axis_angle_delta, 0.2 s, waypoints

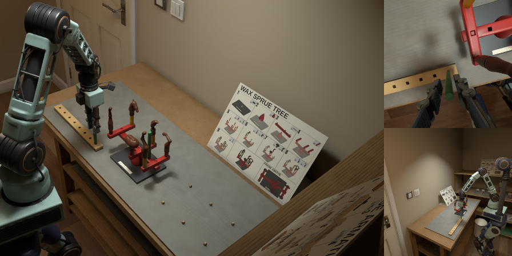R 341 276 120, 1 0 -100, 16 -99 1, 28. Base. Camera -68 -945 1164, 45 63 -63, 85 -53 8

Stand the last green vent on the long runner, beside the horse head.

position: -0.1 -0.1 -0.6; rotation: 0.44 -0.89 0.11 0.1; gripper: 2.9
base: 0.0 0.0 0.0
